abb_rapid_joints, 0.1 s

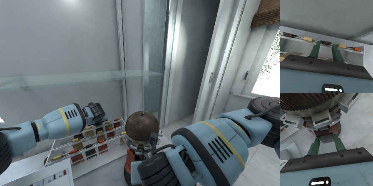R joints 132 21 -104 130 59 -86 110, 451 -48 205, 60 2 -80, 4 -100 0, 46. L joints 119 23 -99 64 56 -67 -105, 760 237 184, 59 26 -76, 41 -91 1, 39. Torso joints 390. Base. Camera 213 -7 594, 94 -7 -34, -7 -100 0
T_ROB_R: MoveAbsJ [131.9,21.5,-104.3,129.7,58.5,-86.0,110.0], vmax, fine, tool0;
T_ROB_R: g_MoveTo 45.5;
T_ROB_L: MoveAbsJ [118.9,23.2,-99.1,63.5,55.8,-67.4,-105.4], vmax, fine, tool0;
T_ROB_L: g_MoveTo 38.8;
Set_torso [389.8];
Set_base [0.0,0.0,0.0];

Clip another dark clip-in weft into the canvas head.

T_ROB_R: MoveAbsJ [131.9,21.3,-104.3,128.6,58.8,-85.8,109.0], vmax, fine, tool0;
T_ROB_R: g_MoveTo 33.5;
T_ROB_L: MoveAbsJ [118.4,22.9,-99.1,62.7,55.6,-66.8,-105.6], vmax, fine, tool0;
Set_base [0.0,0.1,0.0];
